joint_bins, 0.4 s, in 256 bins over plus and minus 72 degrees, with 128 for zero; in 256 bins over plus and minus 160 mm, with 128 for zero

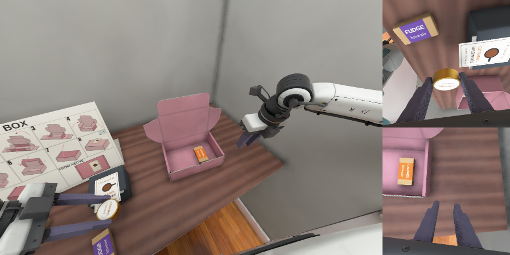R joints 95 72 -92 126 -98 81 -128, 419 -293 152, 24 3 -97, 3 -100 -2, 30. L joints 42 94 -60 138 -72 44 135, 304 196 125, 14 -63 -77, 97 25 -3, 56. Torso joints 366. Base. Head -13 43. Camera 151 -18 540, 71 -16 -68, -22 -97 0

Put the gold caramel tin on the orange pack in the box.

128 128 128 128 128 128 128 59 146 78 123 115 96 150 166 105 128 128 128 128 128 128
